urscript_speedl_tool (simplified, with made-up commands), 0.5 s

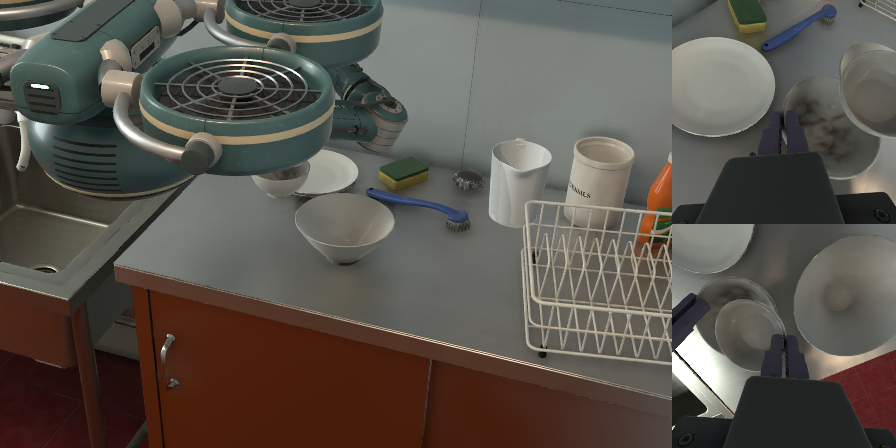R -43 840 1555, -2 100 2, 60 3 -80, 3. L -104 902 1663, 74 68 1, 27 -28 -92, 5. Camera 1031, 2 54 84, 100 -3 0

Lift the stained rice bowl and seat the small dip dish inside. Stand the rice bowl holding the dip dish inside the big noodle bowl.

right: speedl(in_tool([-0.002, -0.003, 0.004, -0.01, 0.00, 0.00]), a=5)
right: rq_move(255)
left: speedl(in_tool([0.000, 0.000, 0.000, 0.00, 0.00, 0.00]), a=5)
left: rq_move(255)
